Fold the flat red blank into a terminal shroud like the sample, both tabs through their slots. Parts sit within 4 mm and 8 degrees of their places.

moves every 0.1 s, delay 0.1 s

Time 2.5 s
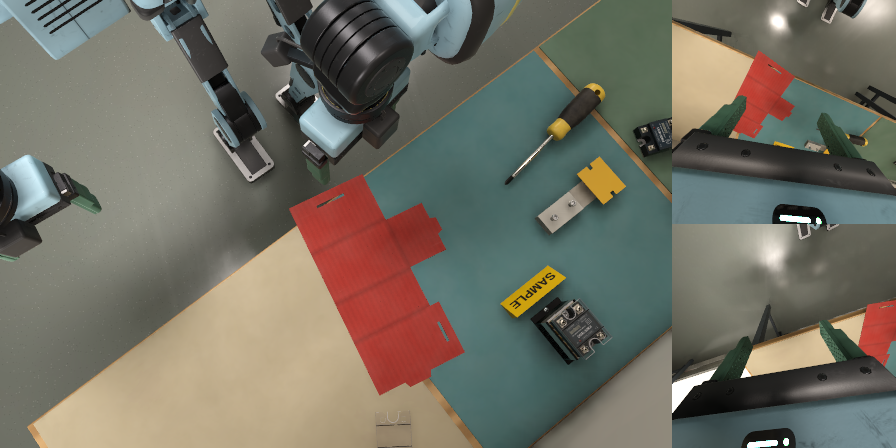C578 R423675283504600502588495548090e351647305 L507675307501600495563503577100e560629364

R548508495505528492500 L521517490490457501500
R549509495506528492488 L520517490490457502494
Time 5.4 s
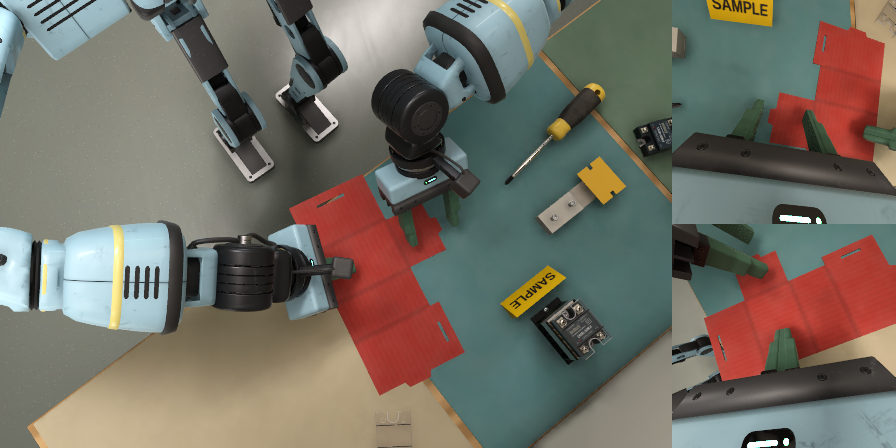C578 R506721279555582516527500404000e406642274 L535721291522582447410496457055e576663375

R500506501 L501506500
R500503500 L500503500
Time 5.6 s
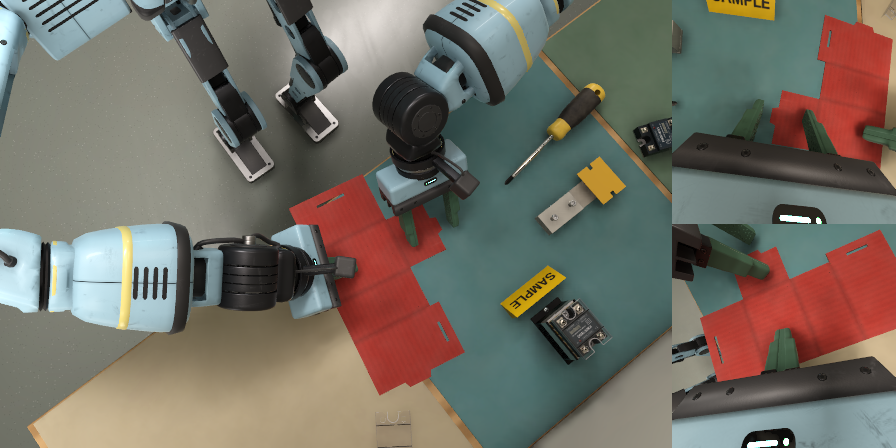C578 R506723279555582516528500404000e407643274 L535723291522582447410496457055e576664375

R500504500 L500504500
hold
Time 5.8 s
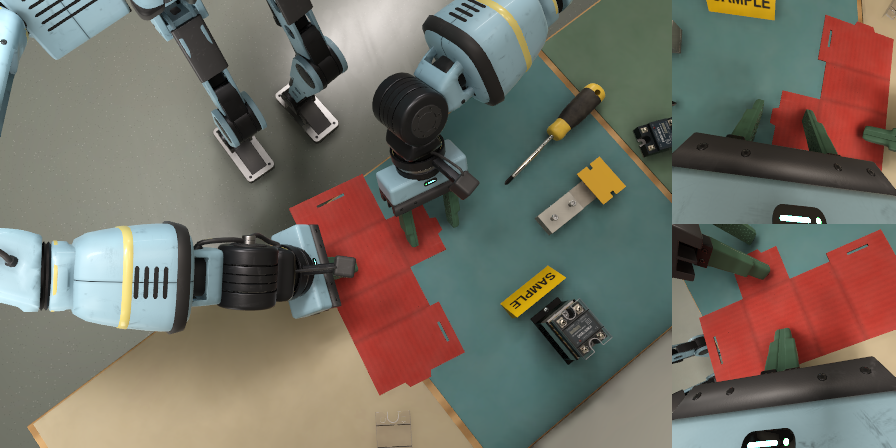C578 R506723279556582516528500404000e407643274 L535723291522582446410496457055e576665375

hold
L492503497501500502500
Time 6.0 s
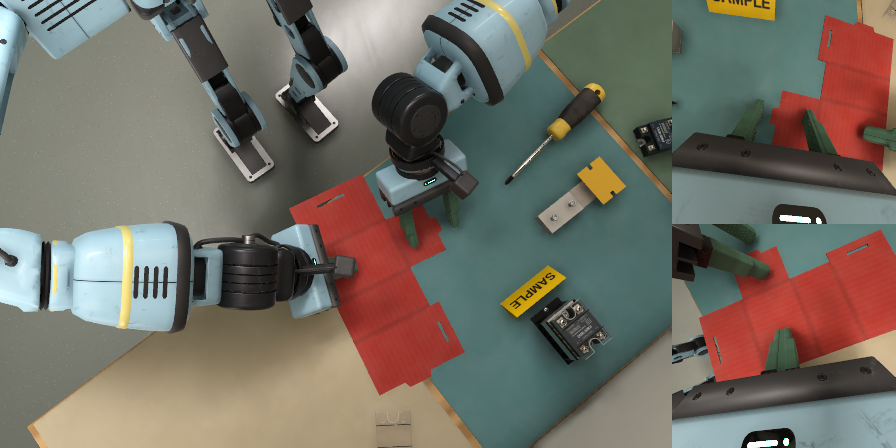C578 R506723279556581516528500404000e407643274 L535723291522581446410496457055e576665375

L486503494
R500504500 L486503494
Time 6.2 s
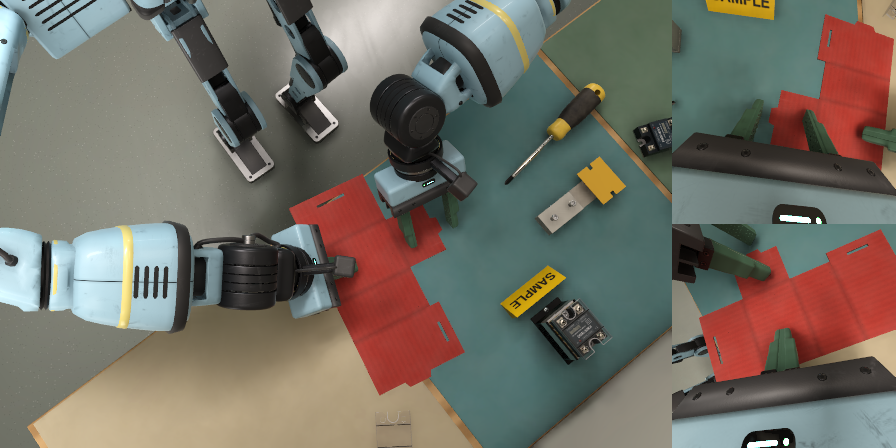C578 R506723279556582516528500404000e407643274 L534723291522582447410496456056e575665375

L491502496
L495500498
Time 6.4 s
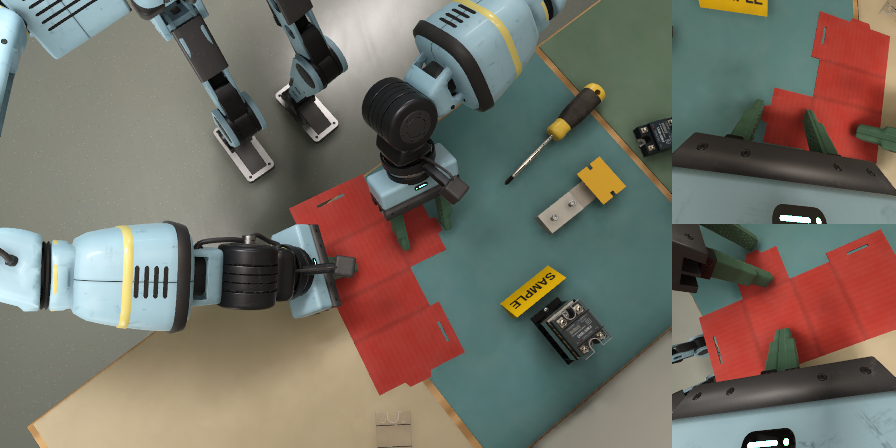C578 R506723279556582516528500404000e407643274 L532723290523582447410497456056e573665373

L496497498
L495492498
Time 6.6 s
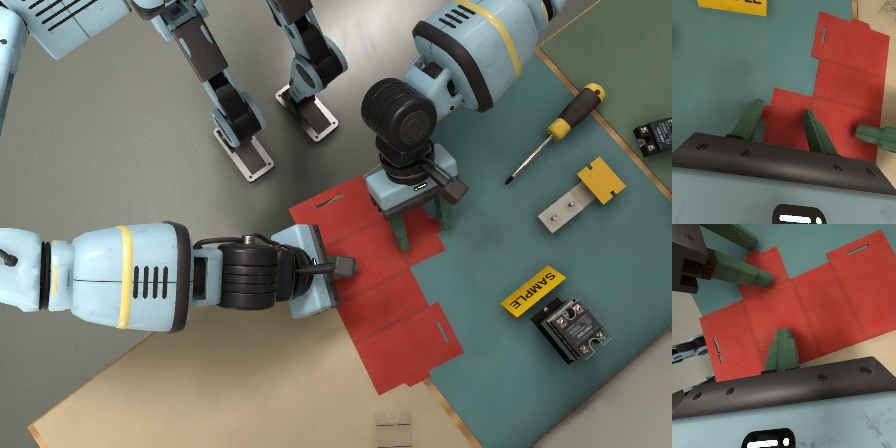C578 R506723279556582516528500404000e407643274 L532723290523582448410497456056e573665373

L494487497
L492485496
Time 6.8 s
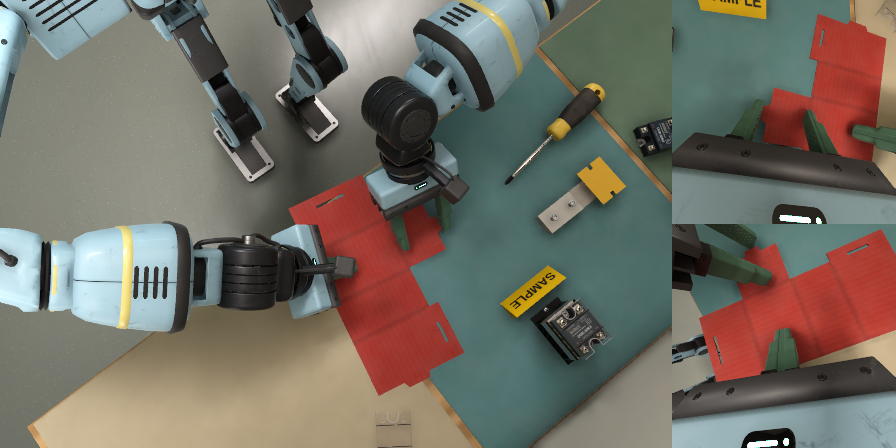C578 R506723279555582516528500404000e407643274 L532721290522582448410496456056e573664373

L494484496
L493484496
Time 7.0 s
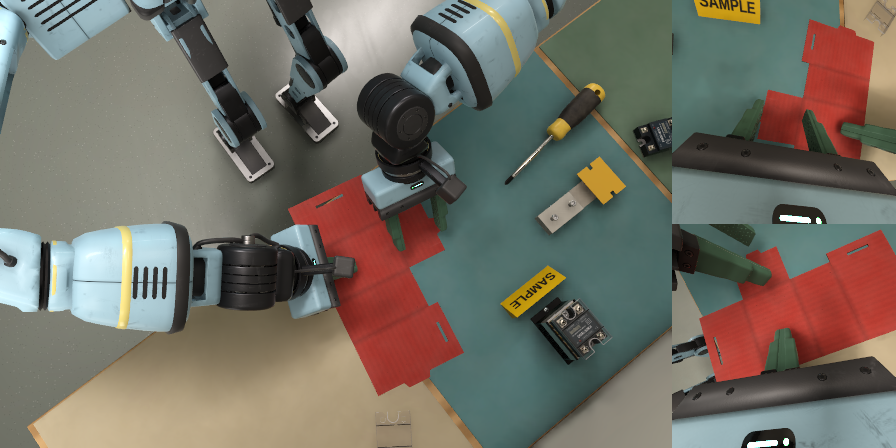C578 R506723279556581516528500404000e407643274 L530717289521582447410495457055e573663372

L491485496
L490487495
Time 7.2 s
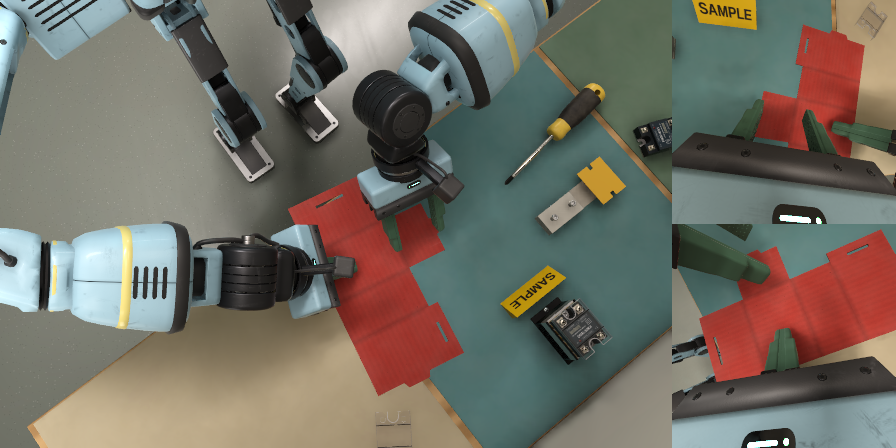C578 R506723279556582516528500404000e407643274 L528714288521582447410495457055e572661371

L489490494500500500489
L489495496499500499500e491495492
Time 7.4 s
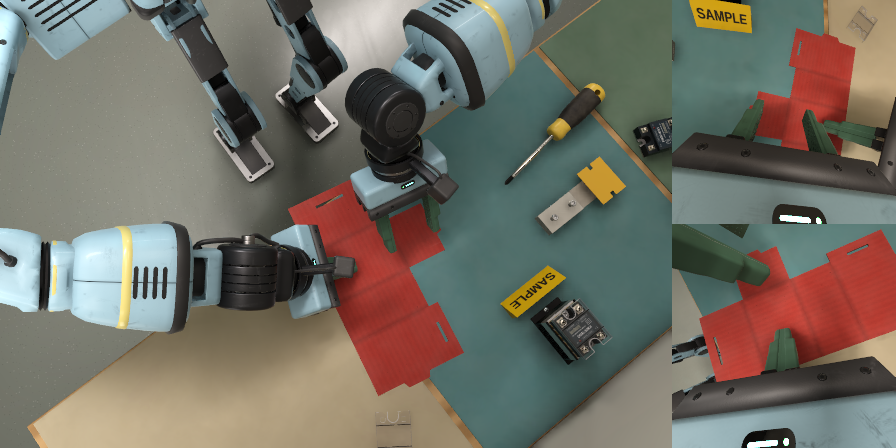C578 R506723279556582516528500404000e407643274 L526711287521582447410495457054e571660369

L491499499499500498481e493497494
L493506504498500497500e496501497
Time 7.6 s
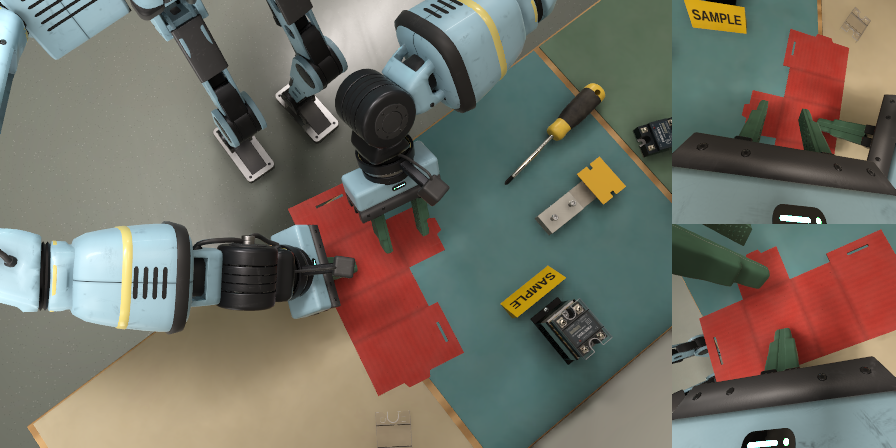C578 R506723279556582516528500404000e407643274 L523710286522582446410496457038e569659367

L495513507497500497488
L496518509497500497500
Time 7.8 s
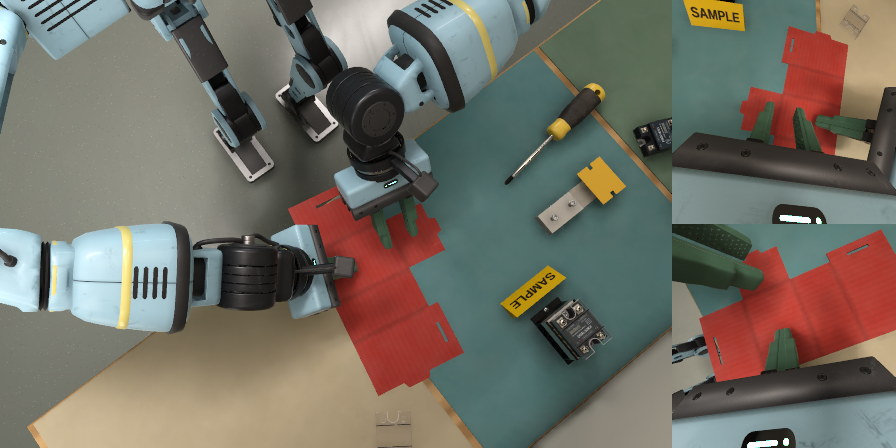C578 R506723279556582516528500404000e407643274 L522712287524580445410497457021e568659367

L496521509497500496496
L496520507497500497500
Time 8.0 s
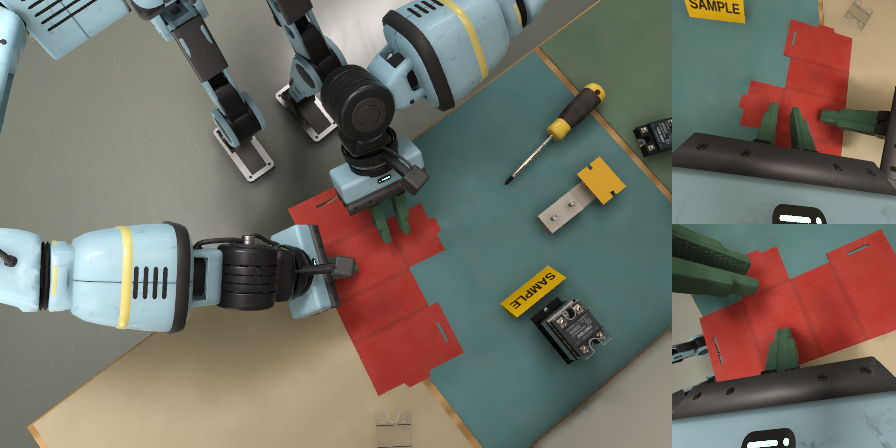C578 R506723279556582516528500404000e407643274 L521716290526578443410499457014e568661367

L498517504
L499513502499500499500
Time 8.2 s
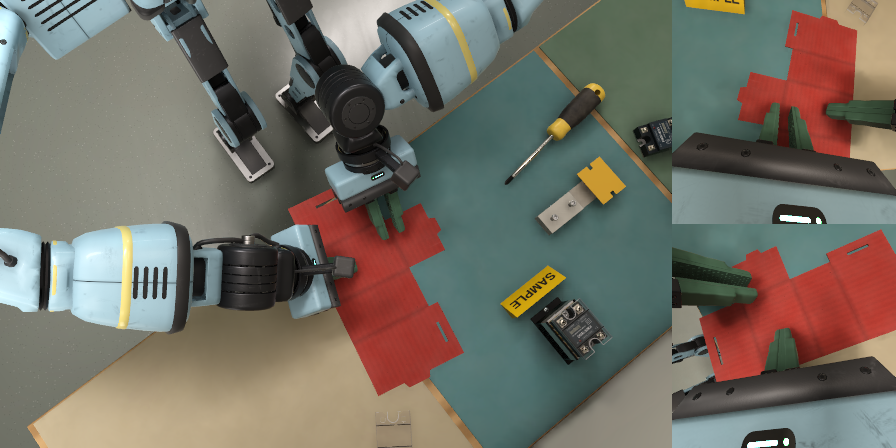C578 R506723279556582516528500404000e407643274 L520720291527576442410499457014e567664367

L500508500
hold
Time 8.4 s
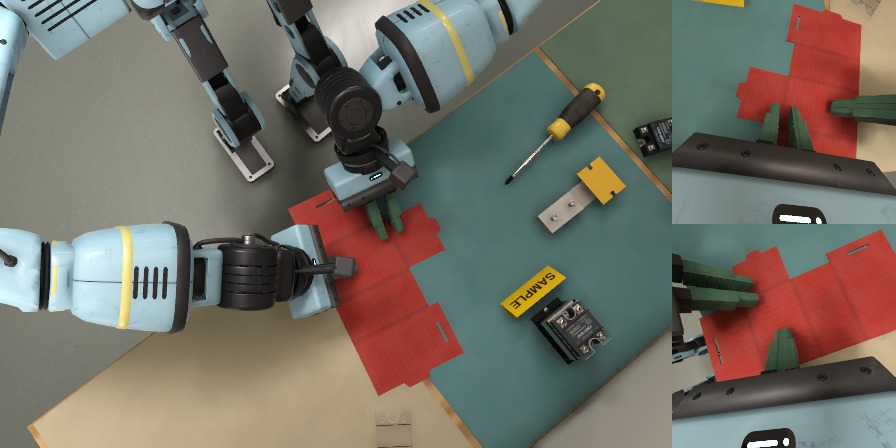C578 R506723279556582516528500404000e407643274 L520723291528576441410500457014e567666367

L501503500
L501503500501500501486
hold
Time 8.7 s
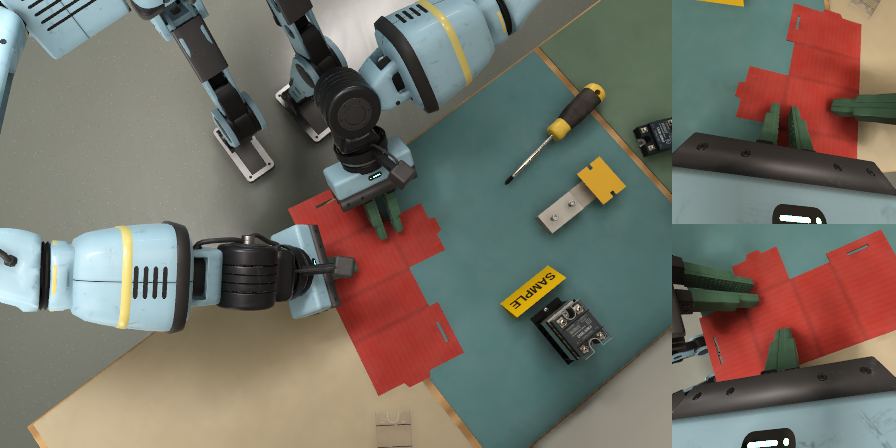C578 R506723279556582516528500404000e407643274 L520723291528575441410500457014e567666367

hold
hold
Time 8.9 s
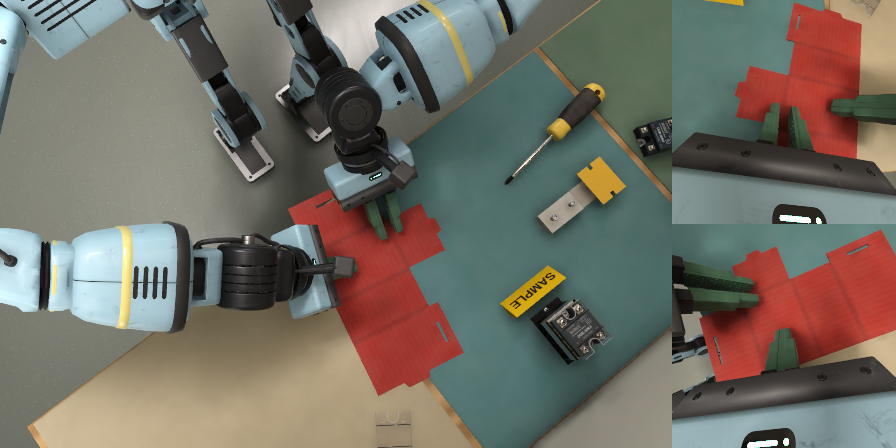C578 R506723279556582516528500404000e407643274 L520723291527576441410499457014e567666367

hold
hold
hold
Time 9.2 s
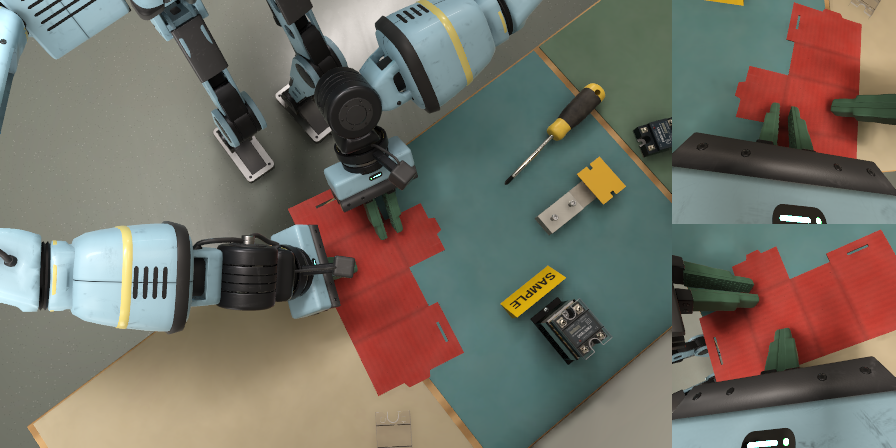C578 R506723279556582516528500404000e407643274 L520723291528576441410499457009e567666367

hold
hold
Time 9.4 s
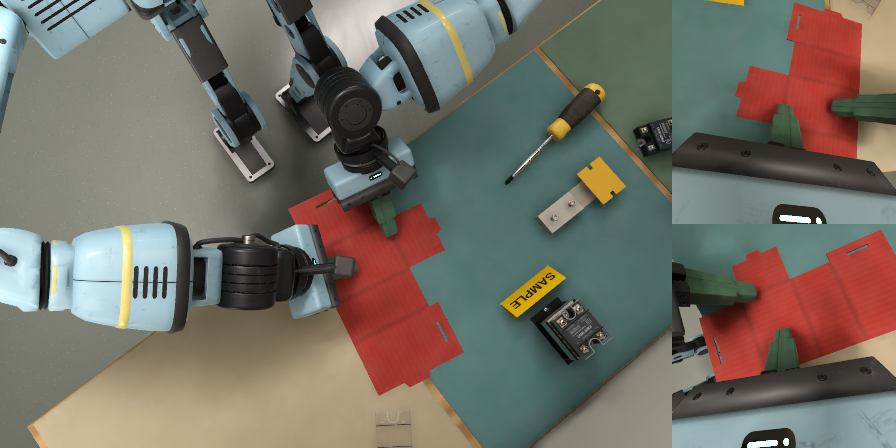C578 R506723279556582516528500404000e407643274 L520723291528576441410499457000e567666367

hold
R501505500 L500497498501499501522
R500506500 L501491498502499502540
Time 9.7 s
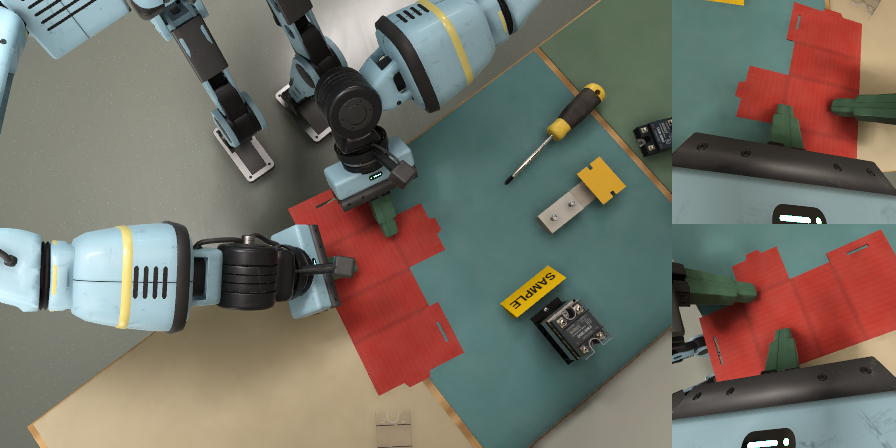C578 R506723279556582516528500404000e407643274 L520723291528576441410499457000e567666367

L510488498502500503540
L521490499503500504539
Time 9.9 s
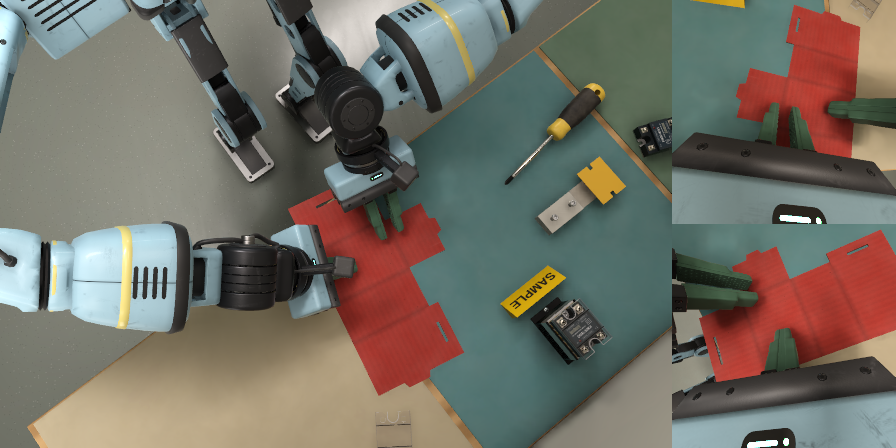C578 R506723279556581516528500404000e407643274 L520720291527577442410498456023e567665367

L528495500503500504500e519491514
L529500500503500504500e518493515
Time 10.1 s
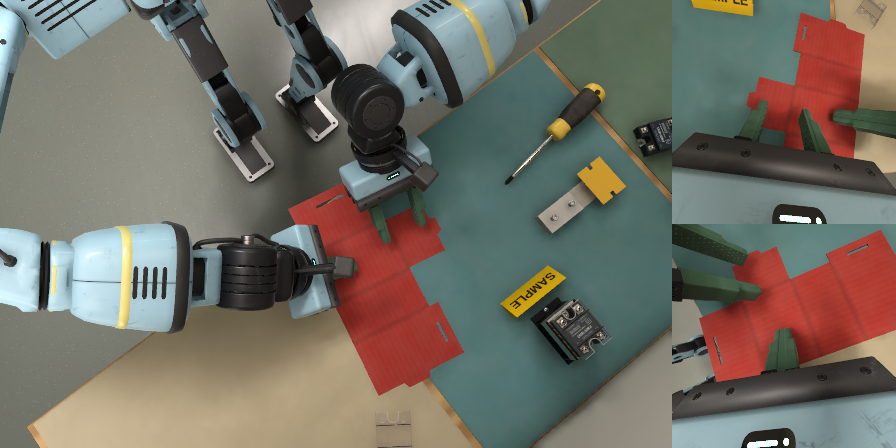C578 R506723279556581516528500404000e407643274 L526718291524579444410497456052e570664370

L522507499503501503500
L513511498502500503500
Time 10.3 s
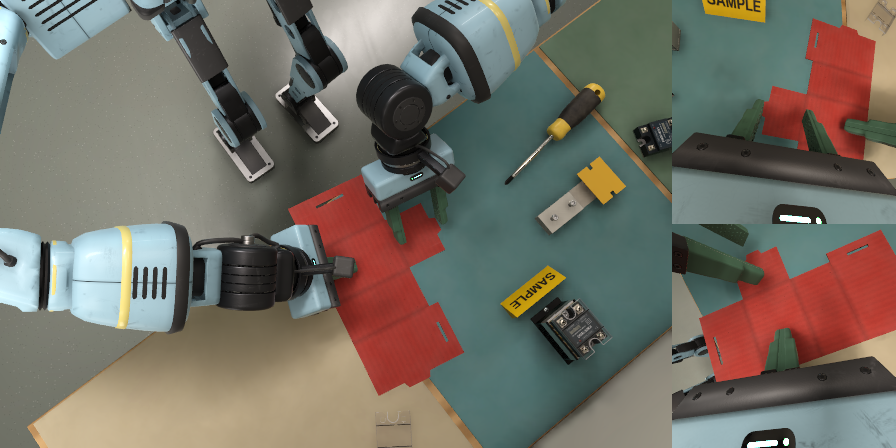C578 R506723279556581516528500404000e407643274 L532719291522581446410495456055e574662373

L505513499
L500511498
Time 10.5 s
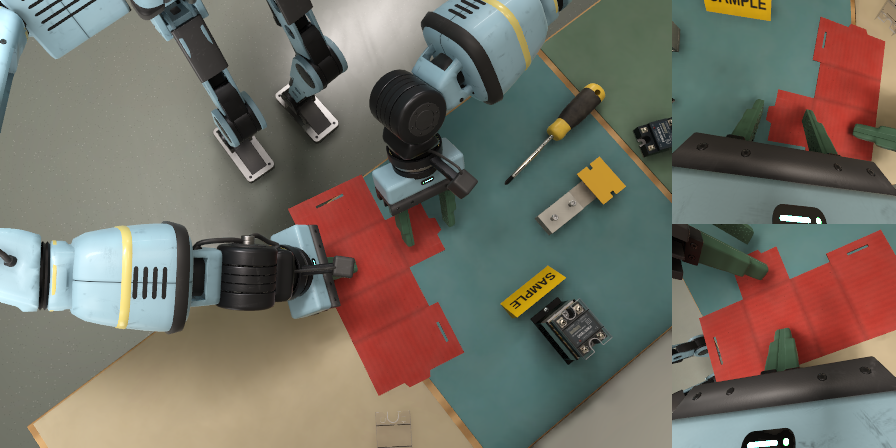C578 R506723279556581516528500404000e407643274 L534721291520582447410494456055e576663374

L494507496
L489503494
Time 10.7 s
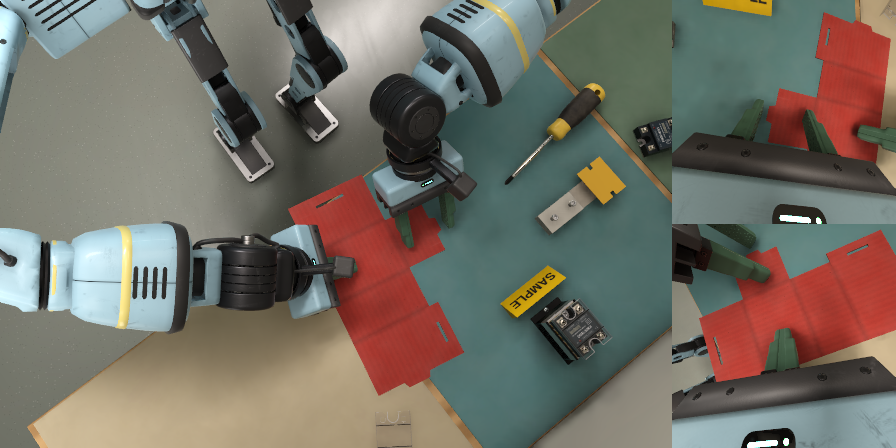C578 R506723279556581516528499404000e407643274 L534723291521582447411494456056e575664374

L489503494
L493503496
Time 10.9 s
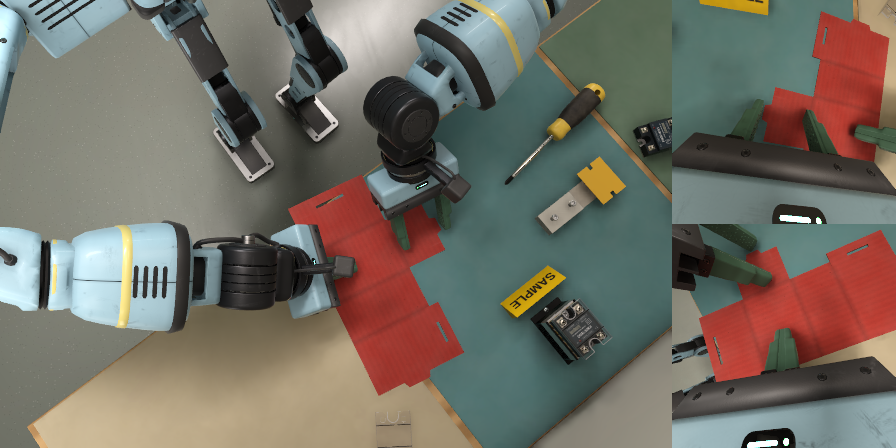C578 R506723279556581516528499404000e407643274 L532723290522582447411495455057e574665373

L494503497
hold
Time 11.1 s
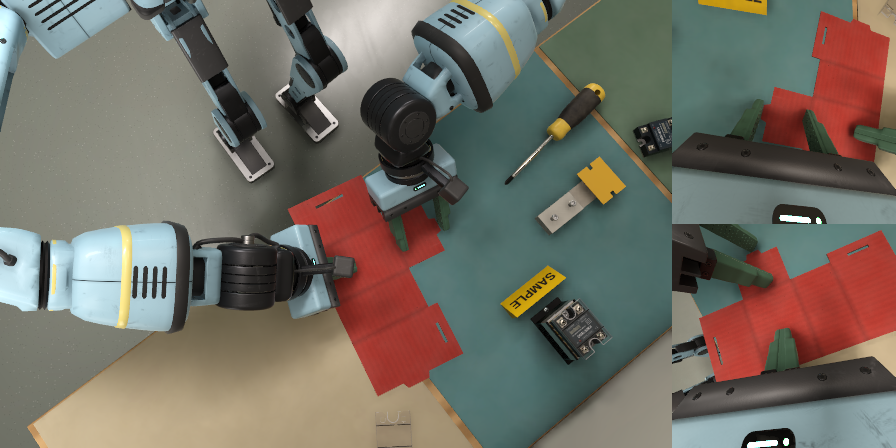C578 R506723279556581516528499404000e407643274 L532723290522582448411496455056e573665372

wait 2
L493502496
hold
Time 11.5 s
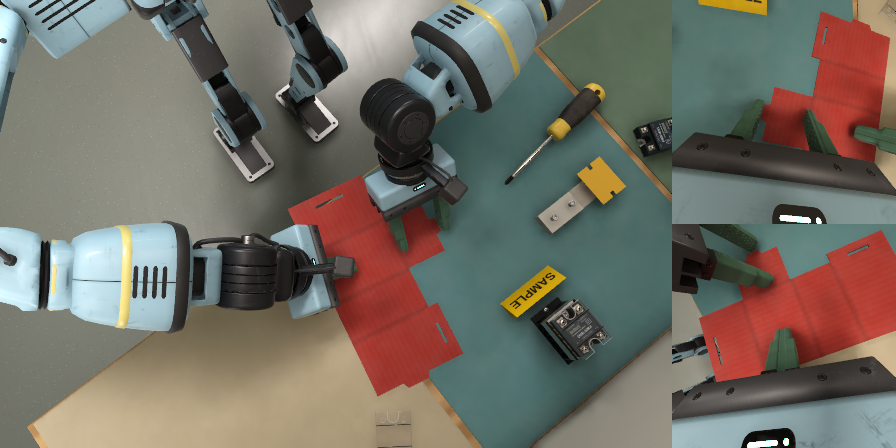C578 R506723279556582516528499404000e407643274 L532723290523582448411496455057e573665372

L493501496499502502500
L494499497
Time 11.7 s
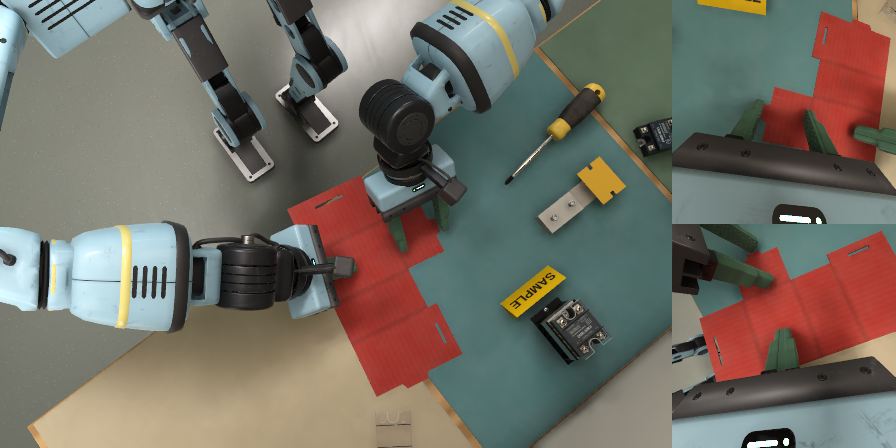C578 R506723279556582516528499404000e407643274 L531723289523582448411496455057e573665372

L494497497
L493492497
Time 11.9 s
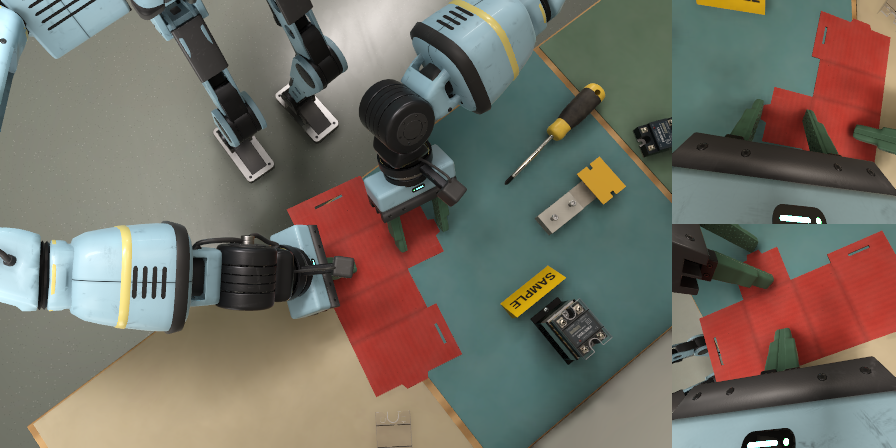C578 R506723279556582516528499404000e407643274 L531723289522582448411496455057e573665372

L493488497
L491486496
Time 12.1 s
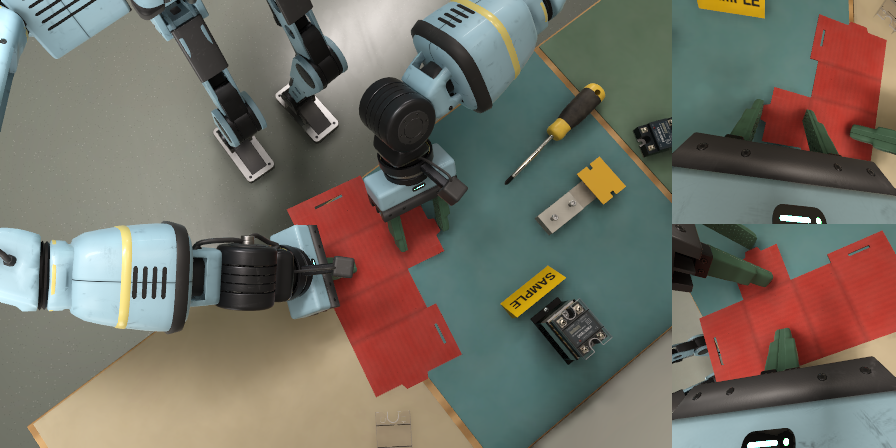C578 R506723279556582516528500404000e407643274 L531721289522582448411496455057e573664372

L489486495500501501500
L490491496
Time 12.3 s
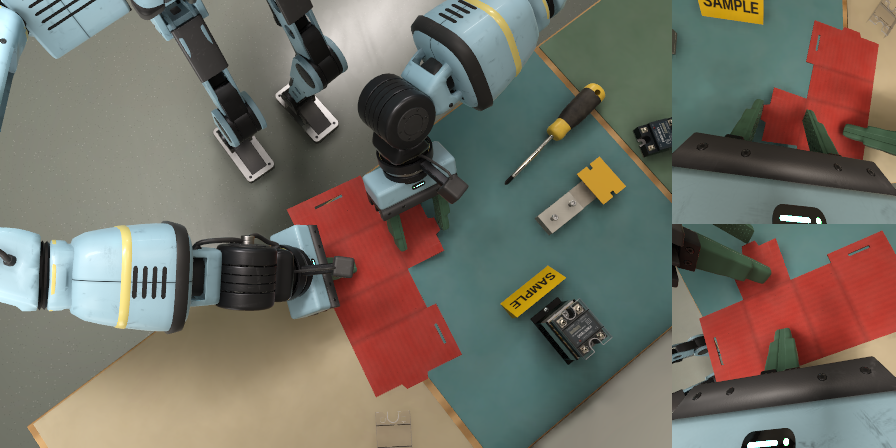C578 R506723279556582516528499404000e407643274 L531718289522582448411496455057e573663372

hold
hold
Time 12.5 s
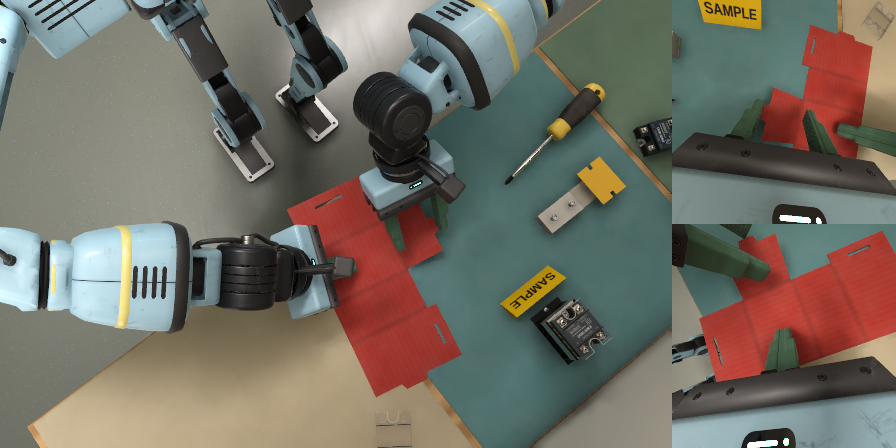C578 R506723279556582516528499404000e407643274 L530716288523582448411497455057e572661371

L490496496
L487490494
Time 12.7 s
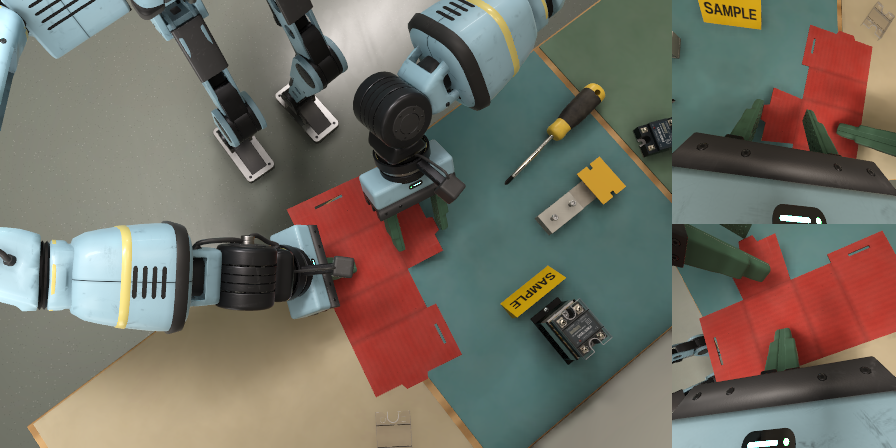C578 R506723279555582516528499404000e407643274 L530716288523582448411497455057e572661370

L484489493e492493492
L484491493499501502488e492493492
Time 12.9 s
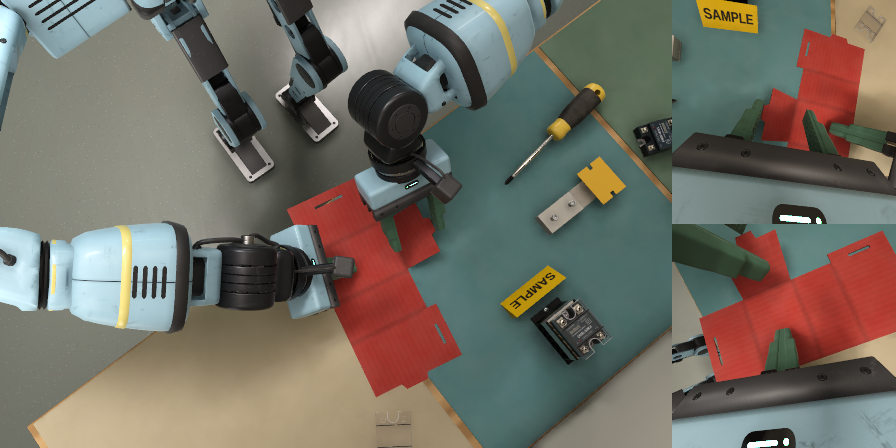C578 R506723279556582516528499404000e407643274 L528713288523582448411497455056e571660369

L484496494499501501500
L489499497498500499478
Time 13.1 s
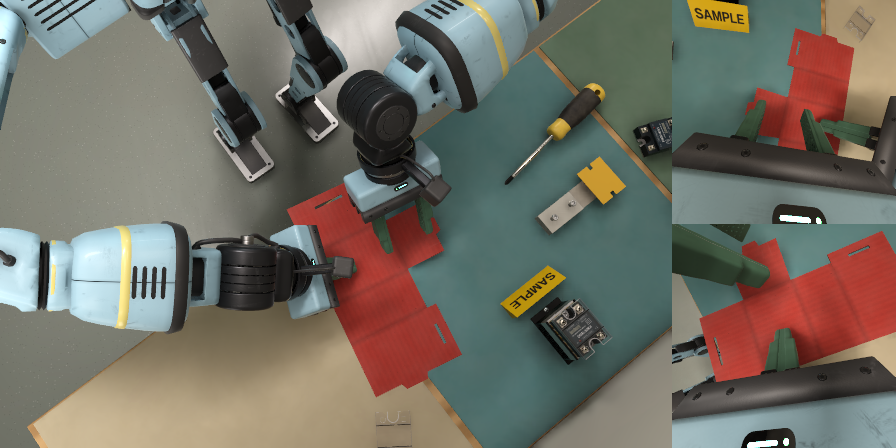C578 R506723279556581516528499404000e407643274 L524711286522582448410496456044e569658367

L492505503497500498500
L494512508497500497488
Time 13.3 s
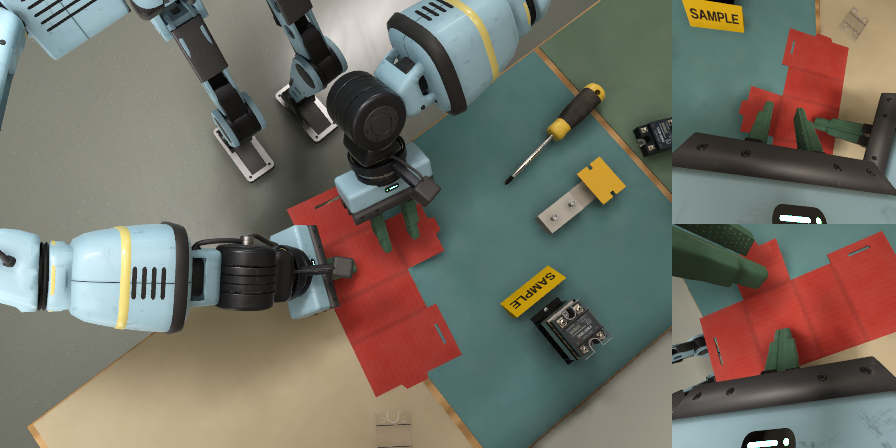C578 R506723279556581516528500404000e407643274 L522710286523581447410497456031e567658366

L496518509497500496500
R501505501 L496521508497500496496
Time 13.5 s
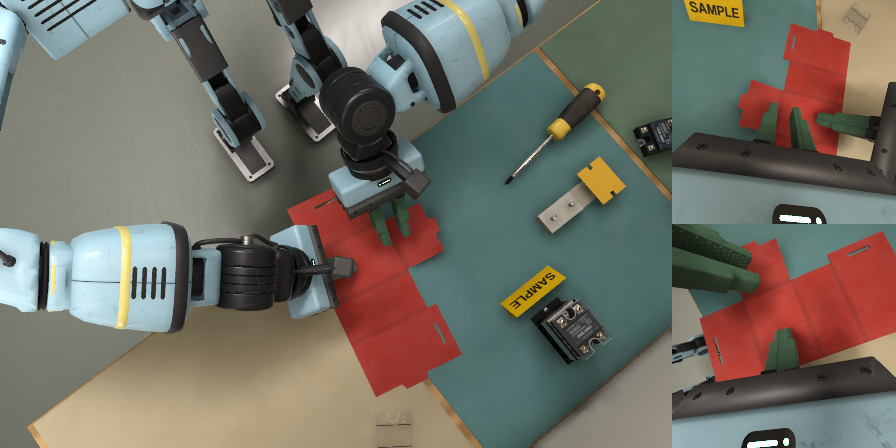C578 R506723279556581516528500404000e407643274 L520714288526579444410498456019e567659366

L497521507497500498500
L498517505498500499500
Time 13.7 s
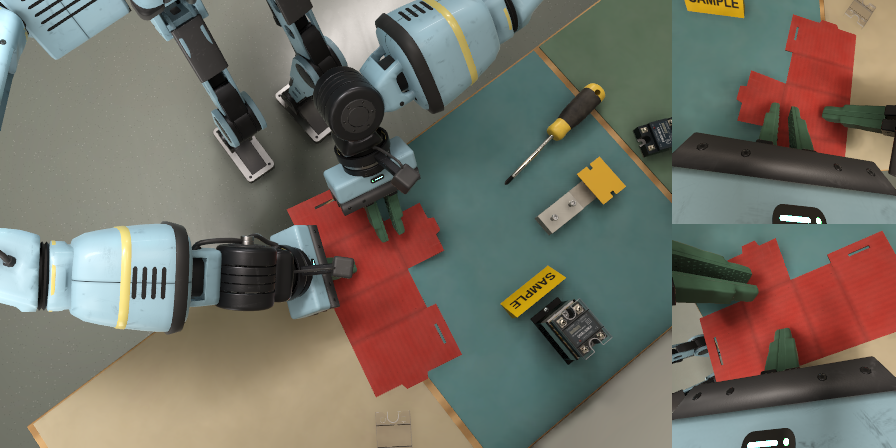C578 R506723279556582516528500404000e407643274 L519719290528577442410499456015e566662366

L500513502
L500508500
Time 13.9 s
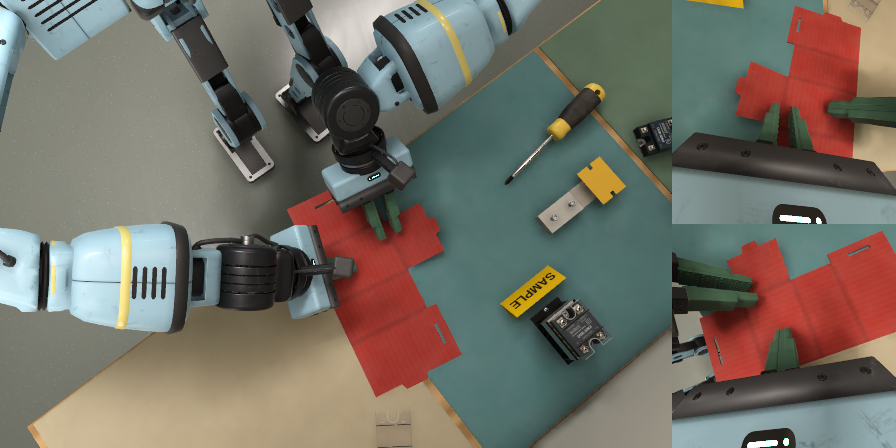C578 R506723279556582516528500404000e407643274 L519721291528576442410499456015e566665366

L500504500
hold
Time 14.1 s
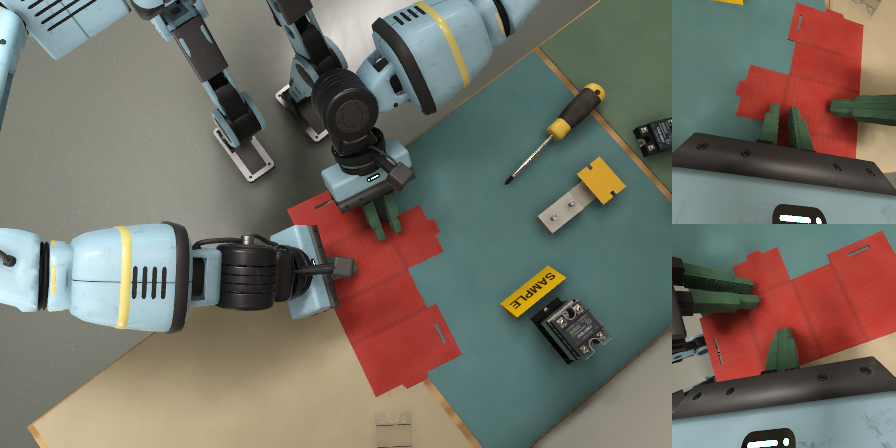C578 R506723279556582516528499404000e407643274 L519723291528576441410499456015e566666366

hold
L500503500500500500485
hold
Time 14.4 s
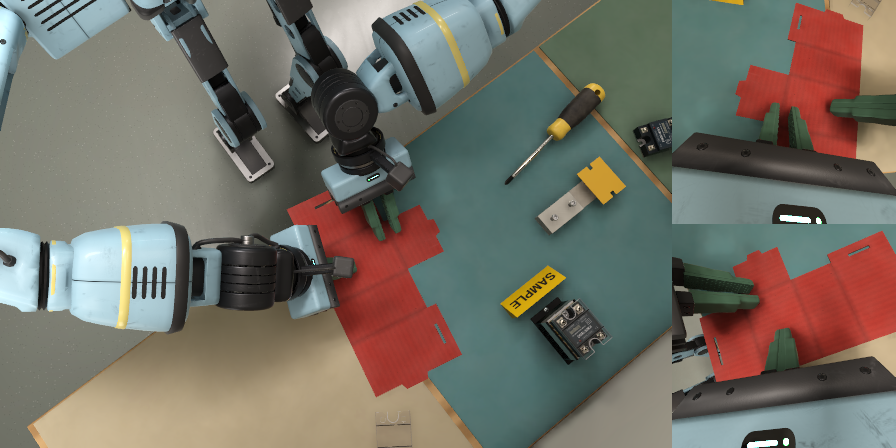C578 R506723279556582516528499404000e407643274 L519723291528576441410499456015e566666366

hold
hold
